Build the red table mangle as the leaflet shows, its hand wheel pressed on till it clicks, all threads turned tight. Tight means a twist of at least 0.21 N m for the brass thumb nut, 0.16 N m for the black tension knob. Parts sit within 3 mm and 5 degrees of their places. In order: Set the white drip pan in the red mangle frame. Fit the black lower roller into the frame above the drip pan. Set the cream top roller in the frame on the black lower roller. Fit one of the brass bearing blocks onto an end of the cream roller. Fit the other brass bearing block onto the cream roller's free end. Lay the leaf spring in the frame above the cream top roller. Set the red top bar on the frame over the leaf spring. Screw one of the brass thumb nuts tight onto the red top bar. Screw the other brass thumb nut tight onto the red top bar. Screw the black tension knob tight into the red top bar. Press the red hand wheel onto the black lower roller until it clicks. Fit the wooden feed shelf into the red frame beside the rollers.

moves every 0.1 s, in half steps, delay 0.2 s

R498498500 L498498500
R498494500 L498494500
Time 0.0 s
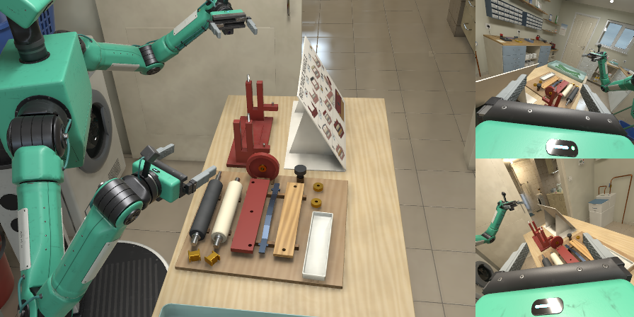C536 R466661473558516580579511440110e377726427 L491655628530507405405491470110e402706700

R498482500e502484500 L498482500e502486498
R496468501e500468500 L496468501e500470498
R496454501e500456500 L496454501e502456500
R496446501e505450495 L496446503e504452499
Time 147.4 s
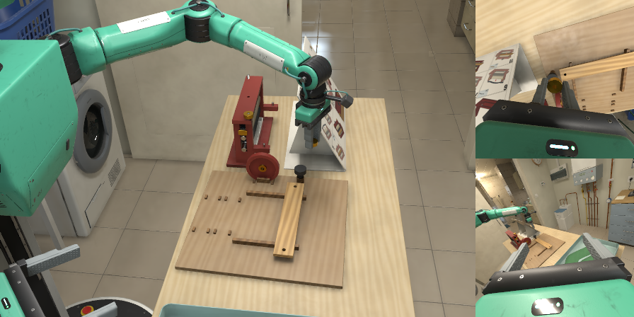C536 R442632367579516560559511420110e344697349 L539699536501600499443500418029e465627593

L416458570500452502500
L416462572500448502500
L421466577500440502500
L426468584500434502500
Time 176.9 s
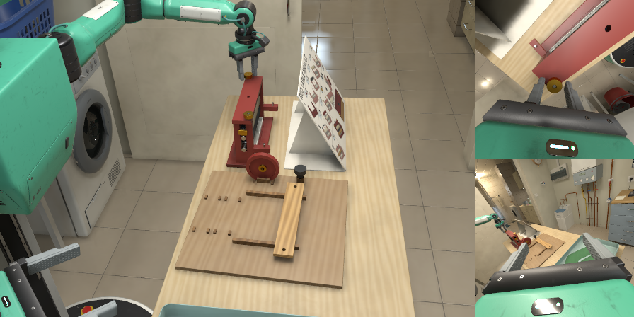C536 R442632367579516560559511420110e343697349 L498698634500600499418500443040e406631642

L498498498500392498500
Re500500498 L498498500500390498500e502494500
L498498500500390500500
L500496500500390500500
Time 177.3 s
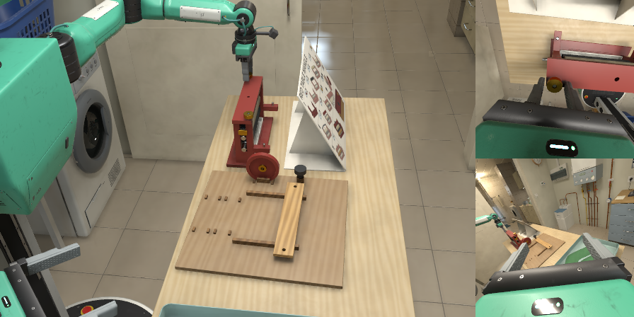C536 R442632367579516560559511420110e343697349 L498698634501600500484500401040e405632642

L498500498500390500500
L498498498500390500500
L498496500500390500500
L498498500500390500500
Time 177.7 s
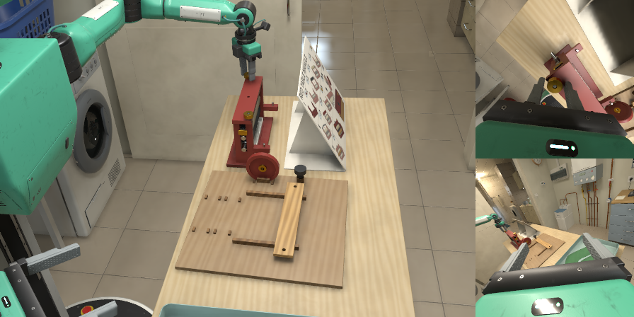C536 R442632367579516560559511420110e343697349 L499698634501600500559499420040e406631642

L498498498500390500500
L498498498500392500500
L496498499500396500500
L496498501500418500500
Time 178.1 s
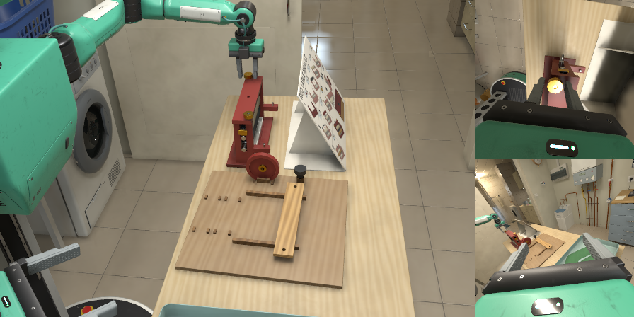C536 R442632367579516560559511420110e343697349 L499698634501600500599499487040e406632642

L498496500500446500500
L498498500500472500500
L498498498
L498498498
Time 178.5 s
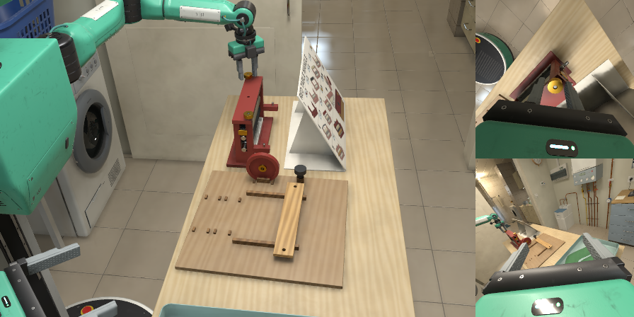C536 R442632367579516560559511420110e343697349 L498698634501600500589500545040e405632642

hold
L498498498500504500478
L498498500500518500500
L498498500500536500500
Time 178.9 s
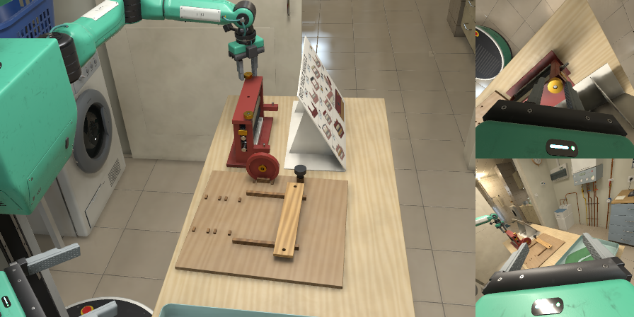C536 R442632367579516560559511420110e343697349 L498698634500600500588500548040e405632642

L496498499500566500500
L496498499500594500500
L496498499500606500500
L496498499500608500500
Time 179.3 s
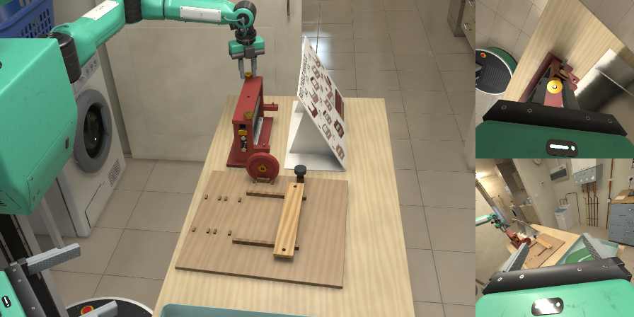C536 R442632367579516560559511420110e343697349 L499698634501600500600499505029e405632642

L496498499500608500500
L496498499500610500500
L496498499500610500500
L496498499500608500500
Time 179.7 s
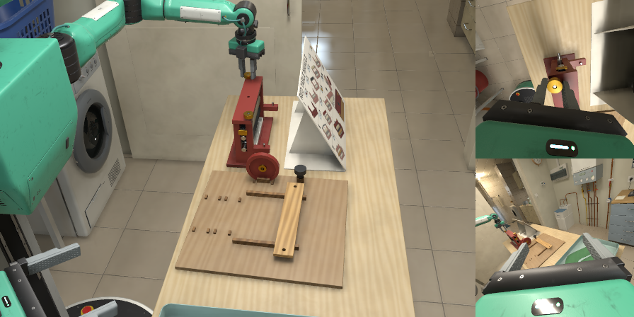C536 R442632367579516560559511420110e343697349 L499698634501600500581499441029e405632642

L496498499500608500500
L496498499500610500500
L496498499500610500500
L496498499500610500500e502494500
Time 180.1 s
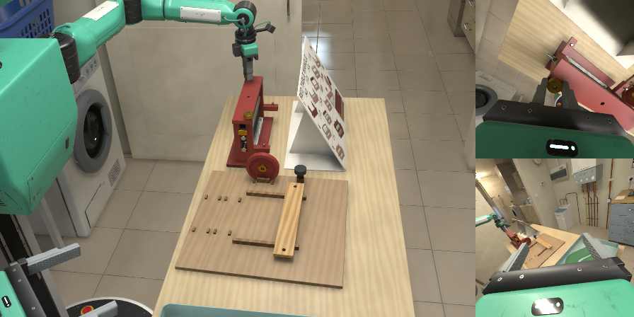C536 R442632367579516560559511420110e343697349 L499698634501600499516499401029e405633642

L496498499500608500500
L496498499500606500500
L496498499500594500500
L496498499500578500500
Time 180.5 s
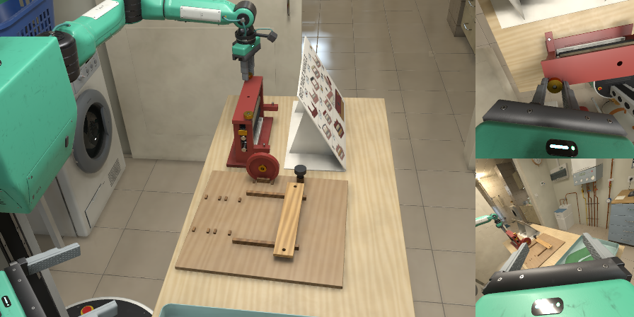C536 R442632367579516560559511420110e342696349 L499698634500600499434500425029e406632642

L496498499500560500500
L496498499500550500500
L496498499500546500500
L496498499500544500500
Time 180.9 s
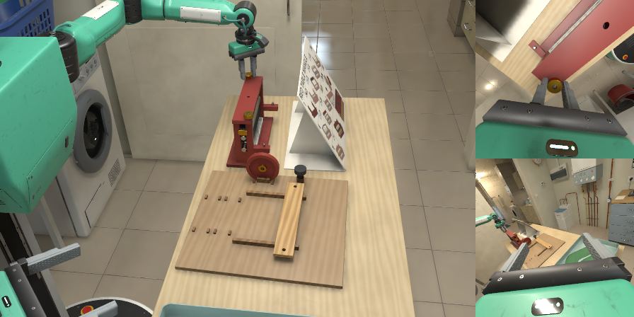C536 R442632367579516560559511420110e342696349 L499698634500600499409500459029e405632642

L496498499500544500500
L496498499500544500500
L496498499500546500500
L496498499500544500500
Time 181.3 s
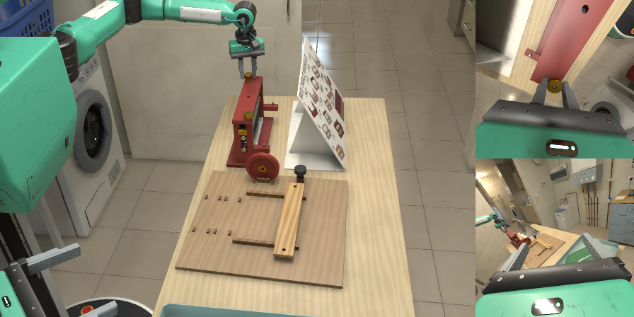C536 R442632367579516560559511420110e342696349 L499698634500600499401500490029e405632642

L496498499500534500500
L496498499500522500500
L496498499500516500500
L496498501500516500500
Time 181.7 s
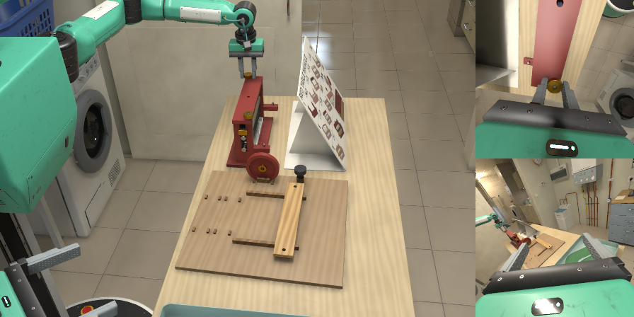C536 R442632367579516560559511420110e342696349 L499698634501600499401501517029e405632642

L496498501500516500500
L496498501500516500500
L496498499500528500500
L496498499500536500500
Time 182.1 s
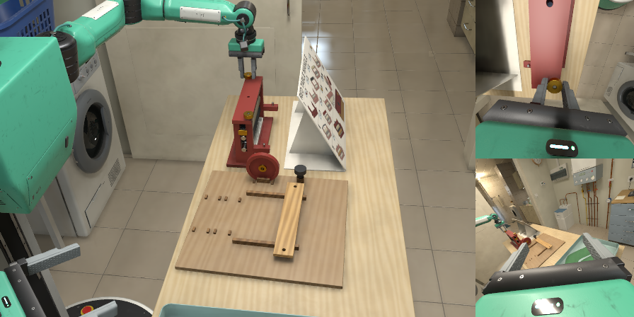C536 R442632367579516560559511420110e342696349 L499698634501600499404501527028e405632642

L498498500500492500500
hold
hold
hold
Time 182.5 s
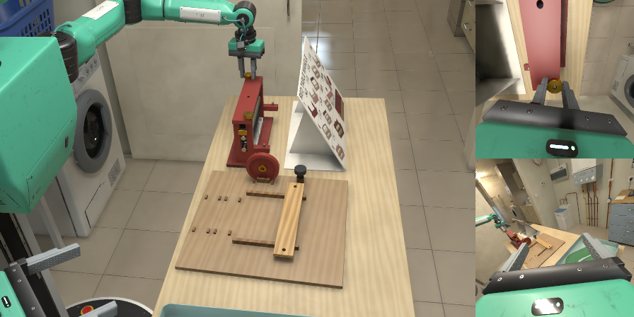C536 R442632367579516560559511420110e342696349 L499698634501600499405501531028e405633642

hold
L498496500500498500514
hold
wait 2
L498496498
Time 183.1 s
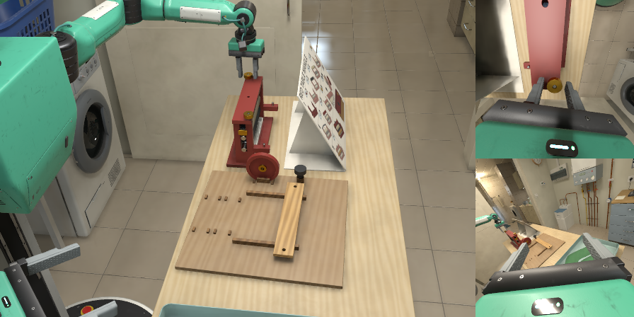C536 R442632367579516560559511420110e342696349 L499698634501600499405501531042e405633642

hold
hold
hold
L498480500
L497462496
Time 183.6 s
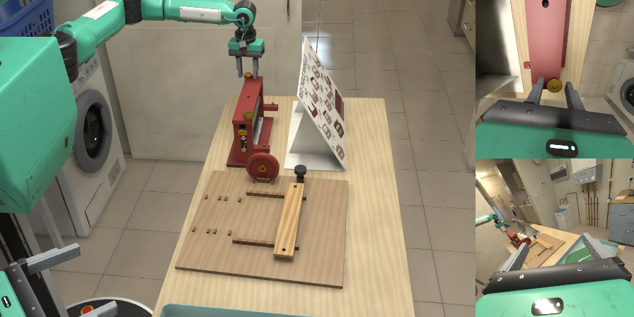C536 R442632367579516560559511420110e342696349 L499697634501600499405501530042e405633642

L495448483500496500500
L493448465500488500500
L490462435500478500500
L486478407500470500500
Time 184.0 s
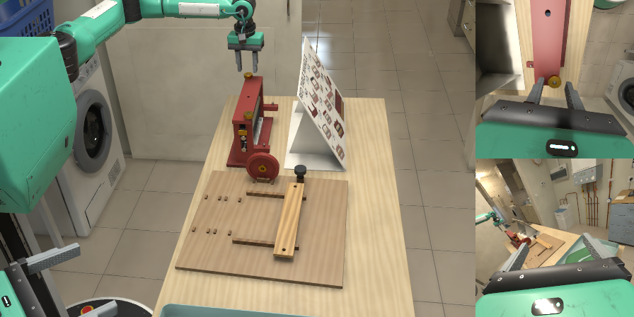C536 R442632367579516560559511420110e342696349 L498690632501600499404501528042e405632642

L483488391500466500500
L483488387500464500503
L485488389498464500500
L487488389498464500500
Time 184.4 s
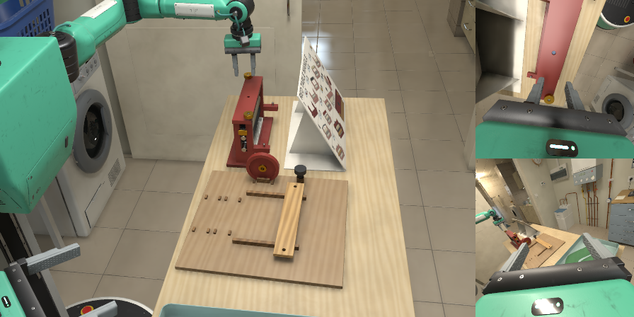C536 R442632367579516560559511420110e342696349 L496685613501600500400501507042e406632642

L495492387498464500500e550500482
L505494388500466500500e563500474
L520496390500466500500e574504466
L532500394498468500500e581508459
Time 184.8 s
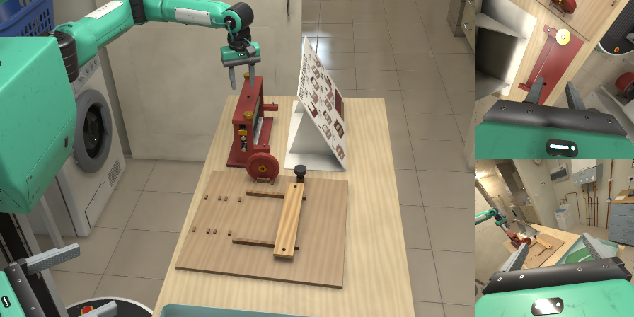C536 R442632367579516560559511420110e342696349 L494683586501600500402501478045e416632638

L547504400498472500500
L559508408498474500500
L570512416500476500500
L577514423500480498500
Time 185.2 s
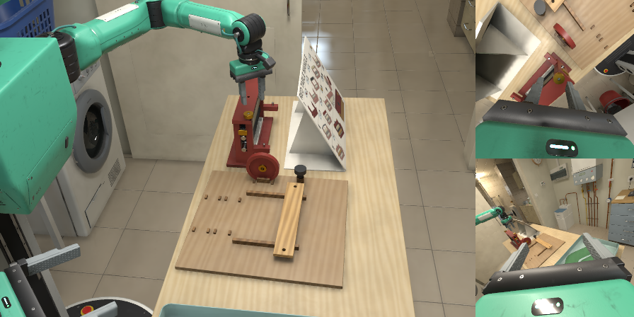C536 R442632367579516560559511420110e342696349 L502684568501600499408500460045e429633631

L580518429500482498500
L581526433500484498500
L574544440500486498500
L565562450500488498500
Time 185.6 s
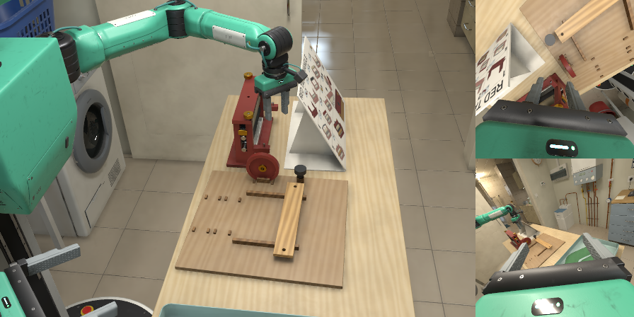C536 R442632367579516560559511420110e342696349 L519688552500600499416500446045e447636617

L547576466500490498500
L527576480500494498500
L511566494e511524478
L504552499e506514487
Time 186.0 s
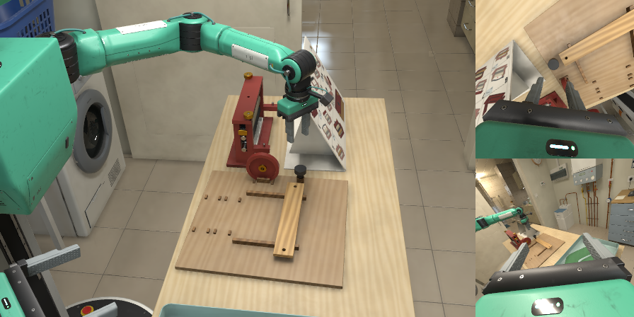C536 R442632367579516560559511420110e342696349 L531701541500600499420500439045e458641603

L500538502e503514491
L498526502
L498518502
L498514502
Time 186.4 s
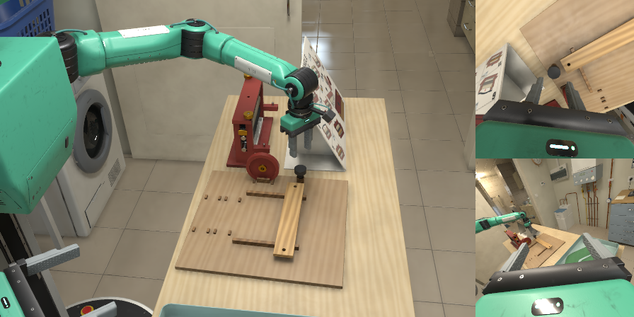C536 R442632367579516560559511420110e342696349 L533711541501600499421500439045e460645600

L498510500
L498506500
hold
hold
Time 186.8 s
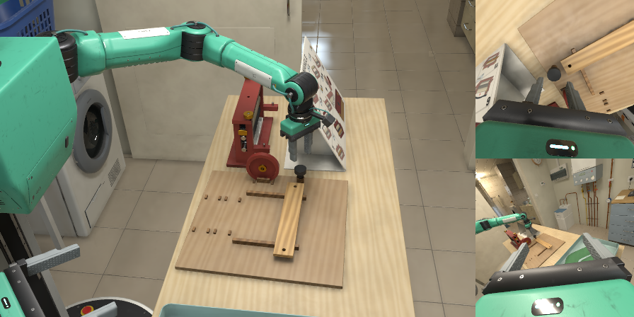C536 R442632367579516560559511420110e342696349 L533715541501600499421500439045e459647599

hold
hold
L498498502
L499498504
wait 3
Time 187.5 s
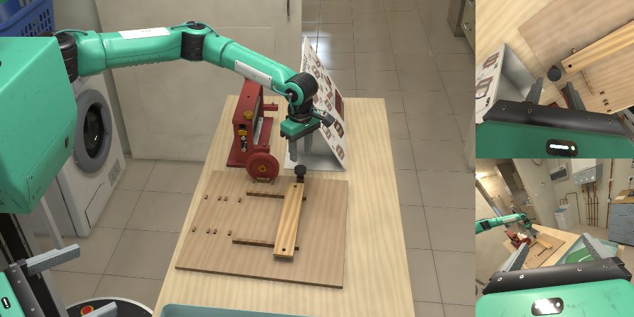C536 R442632367579516560559511420110e342696349 L533715541501600499421500439045e459647599

L498516502
L498536502
L496556503
L498562502
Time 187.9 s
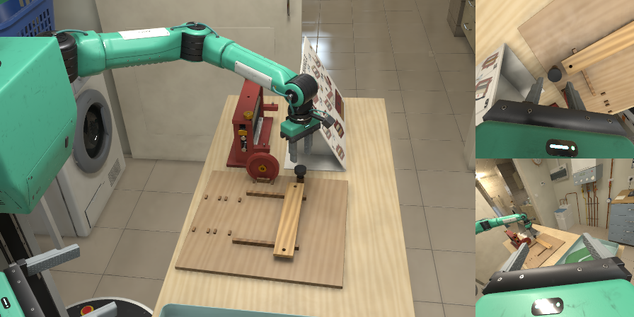C536 R442632367579516560559511420110e342696349 L533718541501600499421500439045e459649599

L498552502
L498534500500500500500
L498516500
hold
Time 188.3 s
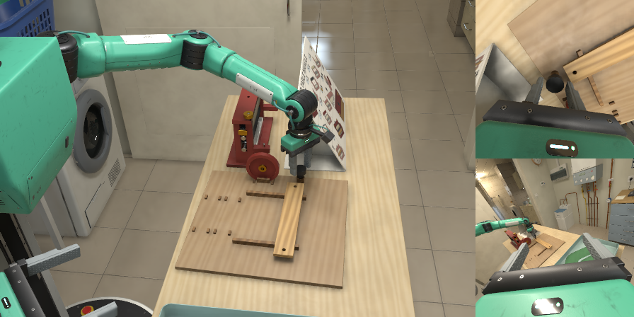C536 R442632367579516560559511420110e342696349 L533729541501600499421500439045e459653597

hold
L498498500500500500479
hold
hold
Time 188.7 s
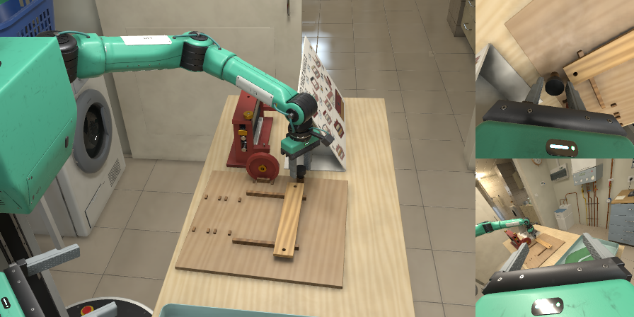C536 R442632367579516560559511420110e342696349 L533730541501600499421500439045e459654597

hold
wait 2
L498478502
L498456502
L498426500
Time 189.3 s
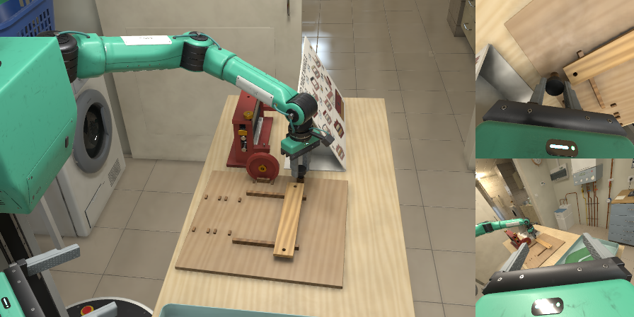C536 R442632367579516560559511420110e342696349 L533730541500600499421500439034e459654597

L496404501
L495388505500496500500
L489386508500490500500
L477392520500476502500
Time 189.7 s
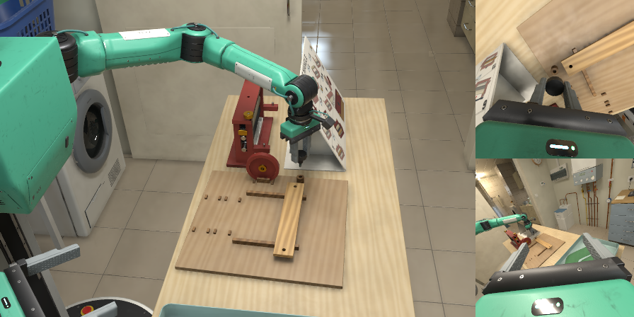C536 R442632367579516560559511420110e342696349 L532714541501600499421500439034e459648599

L461402534500462502500
L441416550498444500500
L428434560500430500500e446470569
L424448572500414502500e438476570
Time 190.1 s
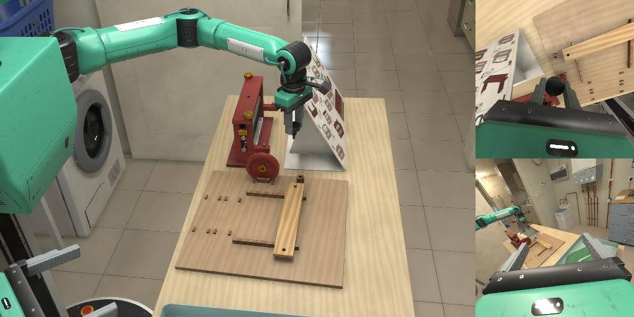C536 R442632367579516560559511420110e342696349 L527692546501600499435500424034e456640606

L427460578498404502500e433482567
L437470578498398502500
L447476579500396502500
L459482577500396502500
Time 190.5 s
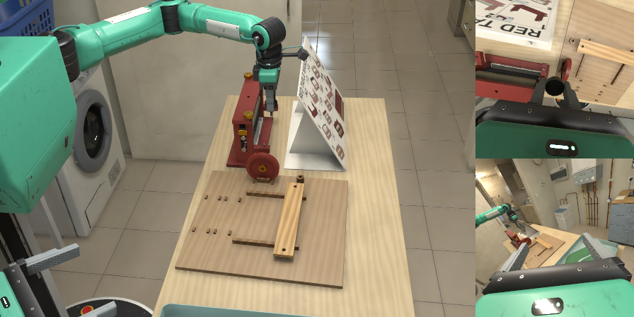C536 R442632367579516560559511420110e342696349 L512682561501600499493499400034e443634621

L467486578500394502500
L473488575500394500500
L477490574500394500500
L481490574500394500500
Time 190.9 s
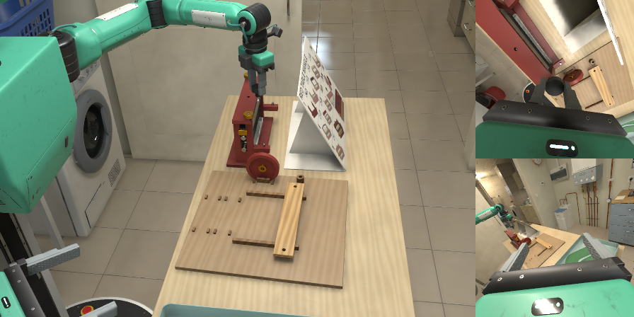C536 R442632367579516560559511420110e342696349 L504678577501600499564499423034e430633631

L481492572500396502500
L482494568500402502500
L483496561500412500500
L487504549502430500500
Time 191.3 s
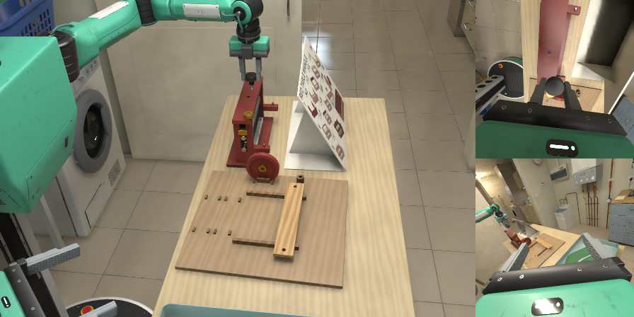C536 R442632367579516560559511420110e342696349 L500677592500600499599500488034e419632637

L489512534502450500500
L493518521500468500500
L494520513500482500500
L495518507500492500500
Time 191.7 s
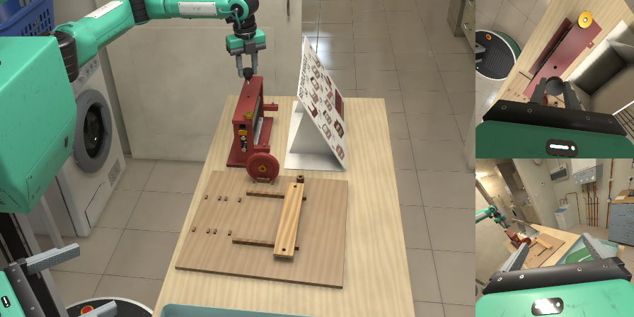C536 R442632367579516560559511420110e342696349 L498679601500600500594500534034e413632640

L496514503500496500500
L498508500
L498506500
hold
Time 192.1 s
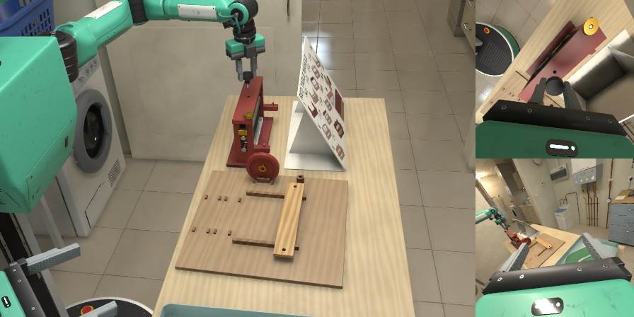C536 R442632367579516560559511420110e342696349 L497683603500600500592500540034e412633640

hold
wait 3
L497498496
hold
hold
